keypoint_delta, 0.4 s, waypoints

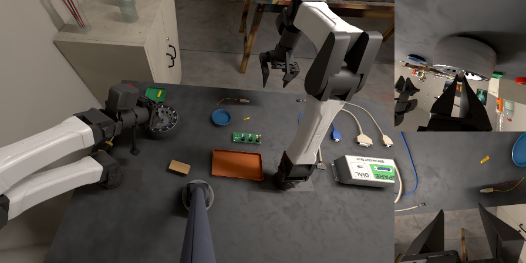R 300 508 491, 1 100 -2, -100 1 3, 75. L -152 562 362, 44 63 64, -85 7 52, 12. Camera 628, 0 87 49, 100 0 0

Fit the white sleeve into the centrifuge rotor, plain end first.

R500500500 L499502499503502496496502501
